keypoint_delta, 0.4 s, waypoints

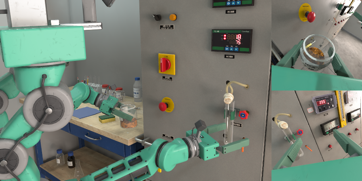R 296 377 854, 94 -10 31, 32 9 -94, 104. L -33 424 1210, 90 42 -13, -14 0 -99, 79. Base. Camera 649, -1 25 97, 100 4 0

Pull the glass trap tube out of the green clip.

R521518538445529543501521570 L500500500501499506500499495 B500500500
